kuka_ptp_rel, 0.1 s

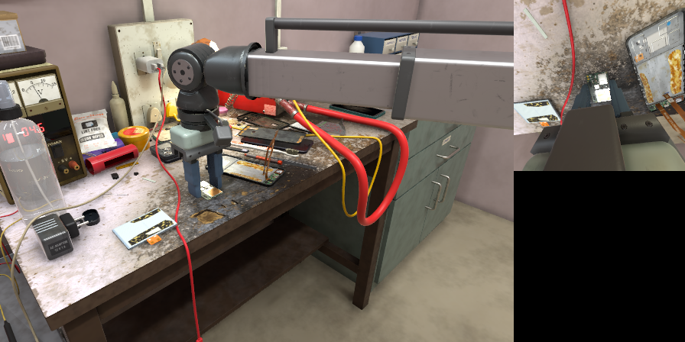R joints -71 89 186 184 0 -89 26, 340 820 12, 0 0 -100, 70 -71 0, 37. Camera -235 701 357, 88 3 -48, 3 -100 -1

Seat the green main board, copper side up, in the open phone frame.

GRIP(30.3)
